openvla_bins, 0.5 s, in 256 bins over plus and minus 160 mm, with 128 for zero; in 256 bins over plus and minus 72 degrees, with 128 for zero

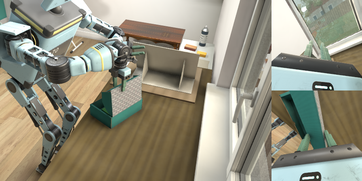R -86 -20 1431, -6 82 56, 73 42 -54, 50. L 39 -237 1622, 93 -3 -36, -6 96 -26, 26. Base. Camera 1002, 7 -83 -56

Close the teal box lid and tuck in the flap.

96 135 166 118 133 119 122 144 100 138 96 109 132 60 128 128 128
